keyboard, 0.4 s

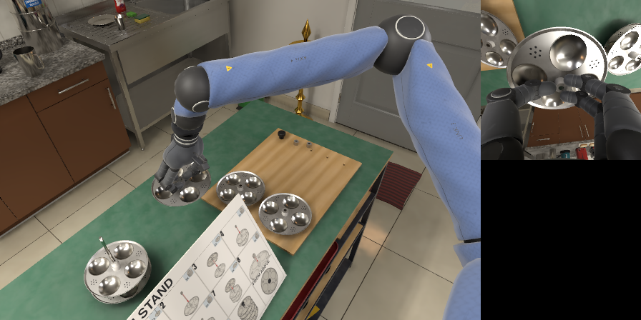R -199 682 659, -25 96 12, -72 -10 -69, 8, tips 0 -19 159, 15 14 161, -15 10 160. Base. Camera 894, -3 68 74, 100 4 0

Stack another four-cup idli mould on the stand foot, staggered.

> a65 r25 s68 q4 x8 index 0 0 -1 middle 0 1 1
